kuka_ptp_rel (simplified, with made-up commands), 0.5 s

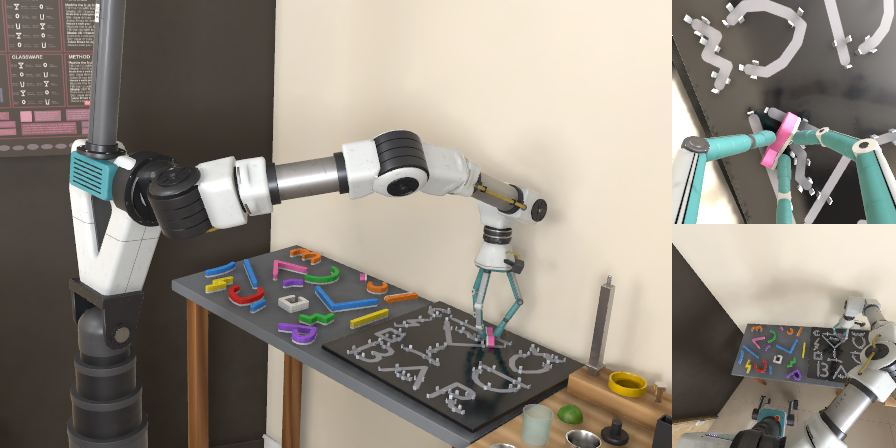R joints -62 138 27 53 -49 69 43, 655 -478 36, -7 -6 -100, -64 77 0, 22, tips 0 -18 200, 14 9 200, -15 9 200. Torso joints 266. Base. Camera -766 -1399 833, 67 66 -32, 71 -70 5

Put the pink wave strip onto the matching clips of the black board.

PTP_REL {A1 -0.07, A2 -0.03, A3 -0.04, A4 0.02, A5 0.02, A6 -0.11, A7 -0.02}
GRIP(8.6)
SET_thumb({thumb_x 0.0, thumb_y 4.1, thumb_z -2.2})
SET_index({index_x -7.4, index_y -3.8, index_z -2.8})
SET_middle({middle_x 7.7, middle_y -4.9, middle_z -2.7})
